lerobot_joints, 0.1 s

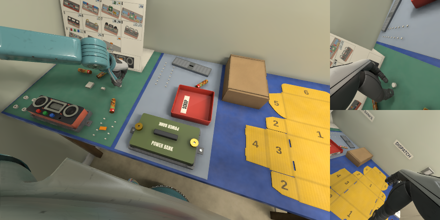R joints -8 75 76 125 95 -112 22, 314 -453 313, 0 0 -100, 100 0 0, 96, tips 15 -12 123, 21 106 124, 4 106 125. L joints 110 64 -121 117 45 -62 54, 507 350 36, -5 35 -94, -98 14 11, 11, tips 15 -28 124, 15 -65 125, 7 -43 75. Torso joints 251. Base. Head 18 57. Camera 158 22 469, 52 17 -84, 31 -95 0
{"right_j1.pos": -7.6, "right_j2.pos": 74.7, "right_j3.pos": 75.9, "right_j4.pos": 125.4, "right_j5.pos": 94.6, "right_j6.pos": -111.6, "right_j7.pos": 22.2, "right_grip.pos": 100, "right_thumb_x.pos": 15.0, "right_thumb_y.pos": -12.0, "right_thumb_z.pos": 123.1, "right_index_x.pos": 21.2, "right_index_y.pos": 105.6, "right_index_z.pos": 124.3, "right_middle_x.pos": 4.0, "right_middle_y.pos": 106.3, "right_middle_z.pos": 125.3, "left_j1.pos": 109.9, "left_j2.pos": 63.9, "left_j3.pos": -120.6, "left_j4.pos": 116.7, "left_j5.pos": 45.1, "left_j6.pos": -62.2, "left_j7.pos": 53.6, "left_grip.pos": 11, "left_thumb_x.pos": 15.2, "left_thumb_y.pos": -28.3, "left_thumb_z.pos": 124.4, "left_index_x.pos": 15.4, "left_index_y.pos": -65.0, "left_index_z.pos": 125.2, "left_middle_x.pos": 6.6, "left_middle_y.pos": -43.2, "left_middle_z.pos": 74.8, "t1.pos": 250.6, "forward.pos": 0.0, "left.pos": 0.0, "turn_left.pos": 0.0, "pan.pos": 18.1, "tilt.pos": 57.0}

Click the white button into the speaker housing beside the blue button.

{"right_j1.pos": -7.6, "right_j2.pos": 74.7, "right_j3.pos": 75.9, "right_j4.pos": 125.4, "right_j5.pos": 94.6, "right_j6.pos": -111.6, "right_j7.pos": 22.2, "right_grip.pos": 100, "right_thumb_x.pos": 15.0, "right_thumb_y.pos": -12.0, "right_thumb_z.pos": 123.1, "right_index_x.pos": 21.2, "right_index_y.pos": 105.6, "right_index_z.pos": 124.3, "right_middle_x.pos": 4.0, "right_middle_y.pos": 106.3, "right_middle_z.pos": 125.3, "left_j1.pos": 110.7, "left_j2.pos": 69.4, "left_j3.pos": -120.0, "left_j4.pos": 114.8, "left_j5.pos": 52.5, "left_j6.pos": -51.3, "left_j7.pos": 43.2, "left_grip.pos": 11, "left_thumb_x.pos": 15.0, "left_thumb_y.pos": -28.2, "left_thumb_z.pos": 124.5, "left_index_x.pos": 15.2, "left_index_y.pos": -64.8, "left_index_z.pos": 125.3, "left_middle_x.pos": 6.6, "left_middle_y.pos": -43.2, "left_middle_z.pos": 74.8, "t1.pos": 250.6, "forward.pos": 0.0, "left.pos": 0.0, "turn_left.pos": 0.0, "pan.pos": 18.0, "tilt.pos": 57.0}
